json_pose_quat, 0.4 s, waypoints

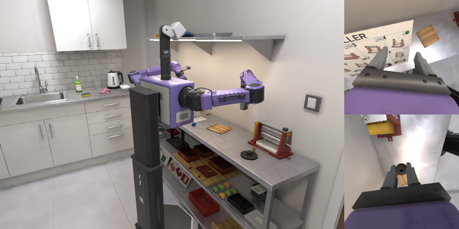R 534 -219 233, -1 0 -100, -100 9 1, 27. L 499 294 294, 47 -33 -82, -57 -82 0, 72. Base. Camera -701 -1053 691, 57 75 -33, 80 -61 -2
{"right": {"position": [0.534, -0.219, 0.233], "rotation": [0.004, 0.673, -0.740, -0.001], "gripper": 0.027}, "left": {"position": [0.499, 0.294, 0.294], "rotation": [0.091, 0.910, -0.284, 0.289], "gripper": 0.072}, "base": [0.000, 0.000, 0.000]}

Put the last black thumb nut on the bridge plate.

{"right": {"position": [0.580, -0.332, 0.214], "rotation": [0.005, 0.458, -0.889, 0.001], "gripper": 0.017}, "left": {"position": [0.499, 0.295, 0.294]}}
